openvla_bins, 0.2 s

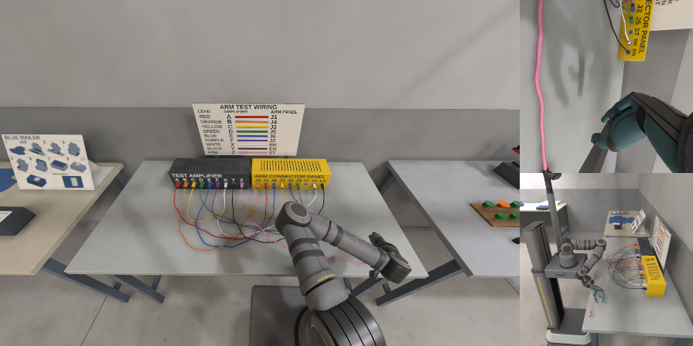R 477 281 710, 68 41 61, -21 -69 70, 13, tips 13 22 104, 13 58 106, 6 37 62. Base. Camera 760, 0 -71 -70

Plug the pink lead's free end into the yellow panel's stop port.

143 145 119 128 147 145 41 128 128 128 128 128 128 128 128 128 128 128 128
